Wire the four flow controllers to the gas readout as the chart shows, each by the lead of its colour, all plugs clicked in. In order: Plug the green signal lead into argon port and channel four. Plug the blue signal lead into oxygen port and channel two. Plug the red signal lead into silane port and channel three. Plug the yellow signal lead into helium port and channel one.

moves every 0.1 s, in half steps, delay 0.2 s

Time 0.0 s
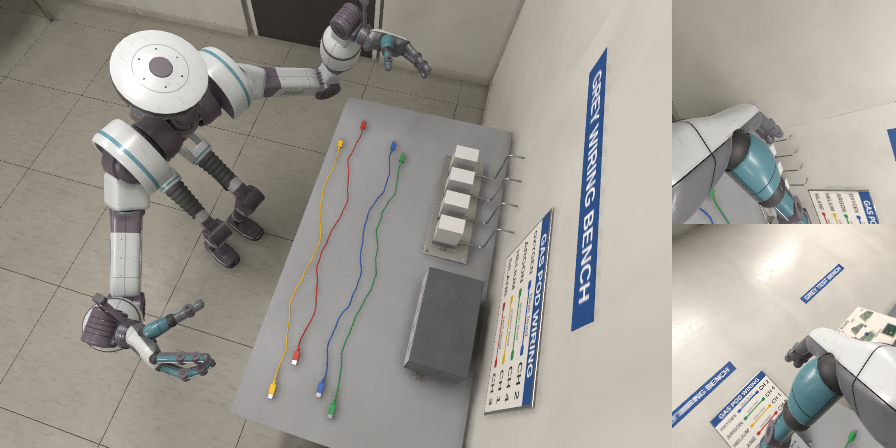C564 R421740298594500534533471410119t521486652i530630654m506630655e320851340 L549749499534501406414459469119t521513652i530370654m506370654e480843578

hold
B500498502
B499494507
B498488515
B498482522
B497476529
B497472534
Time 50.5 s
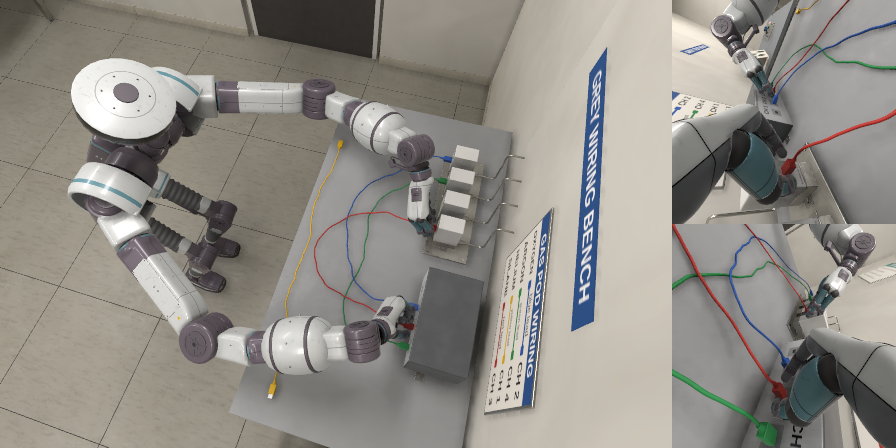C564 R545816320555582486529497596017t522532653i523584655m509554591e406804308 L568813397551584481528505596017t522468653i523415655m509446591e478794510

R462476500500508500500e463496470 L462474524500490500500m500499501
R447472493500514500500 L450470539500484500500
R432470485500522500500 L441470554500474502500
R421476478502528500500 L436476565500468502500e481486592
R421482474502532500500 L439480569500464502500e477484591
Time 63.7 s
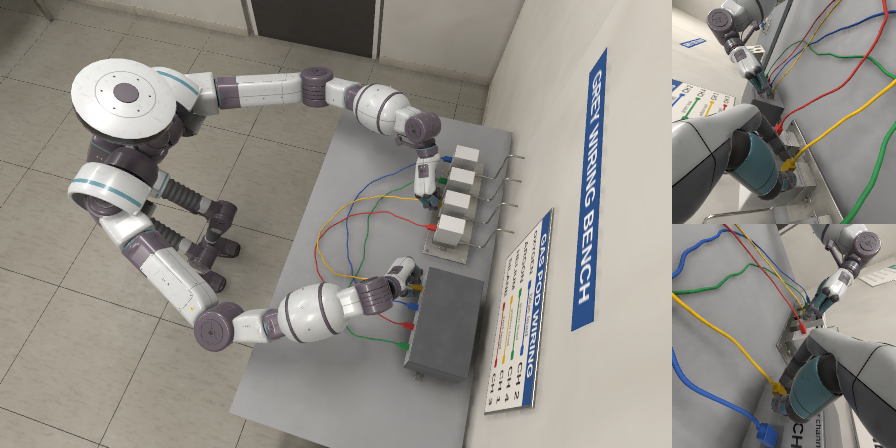C564 R554816349556582487529495596014t523533653i523581654m509554582e414804316 L575813419550585484527502596015t523467653i525419654m509446583e477792522

R496496500m500501506 L496496500t499499500m500500506
R490490503m500501505 L488488503m500500503
R479478506t500501500 L477478506m500499502e497488524
R465466510m499500502 L465466512
R451454513 L454456517
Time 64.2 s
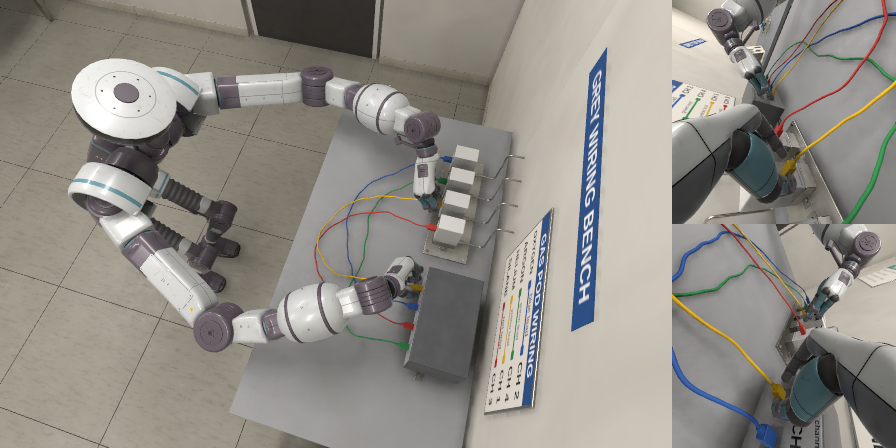C564 R552814350556582487529495596017t522532653i523584654m509555592e413804314 L572811419550585484527502596017t522468653i523416655m509446592e476791525

R442446518m500500501e468484467 L440448518
R436442519t499496500i499504500e466480465 L434442519t500503500i500497500
R434442519t499493500i499507500e469482469 L434442521t500506500i499494500
R440448518t500490500i499510500e471484473 L440448518t500509500i499491500
R447456516t500489500i499510500 L447456516t500511500i499490499
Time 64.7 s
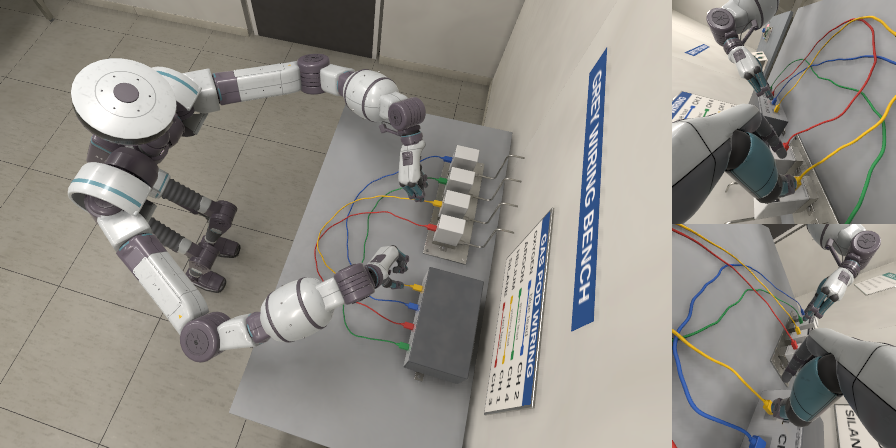C564 R538801354556582487529496596020t522530653i522586655m509554593e404801306 L559799423551585484527502596019t521469653i523414655m509445592e473786537

R455464513t500489500i499511500 L457464515t500511500i499489499
R465470510t500489500i500511500 L465470512t500512500i499489500
R473476509t500492500 L473476509t500509500i500492500
R481482506 L479482506
R488490503 L488488503
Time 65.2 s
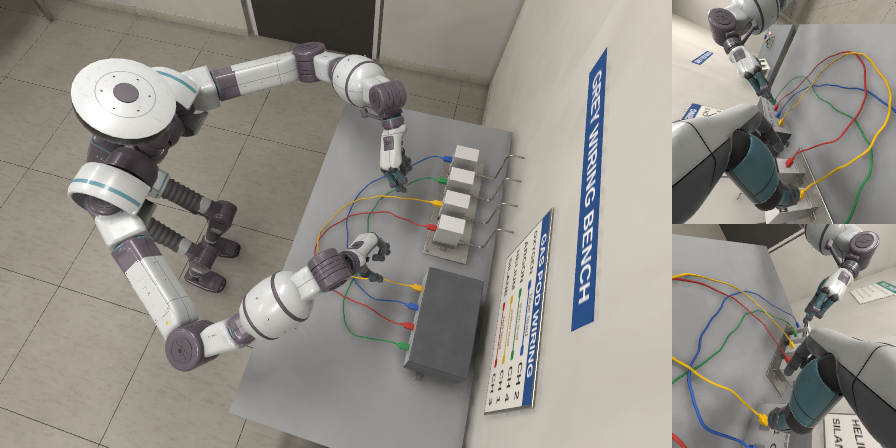C564 R525791358556582487529496596044t521514654i521603655m509554593e399798301 L546788427550585484527502596044t521486653i521398655m509445592e471783544

L496496500
L500500500
R500500500
hold
hold
